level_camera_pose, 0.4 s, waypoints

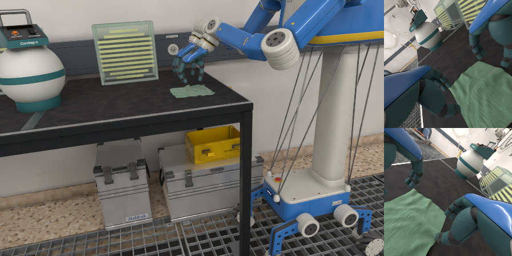R -45 271 1357, 3 99 -10, -98 1 -21, 48, tips 15 15 124, 21 78 125, 4 78 125. L -14 268 1218, -1 99 10, 99 0 11, 47, tips 15 -16 124, 21 -78 125, 4 -78 125. Base. Camera 1172, -2 37 93, 100 6 0
R489568589503599490402501479048t500500500i500500500m500500500 L497567555499599510599500511047t500500500i500500500m500500500 B500500500

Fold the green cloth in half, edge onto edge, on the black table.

Rm500501500 L505570556501600507599500485035t500493500i500506499m500506500 B500501500
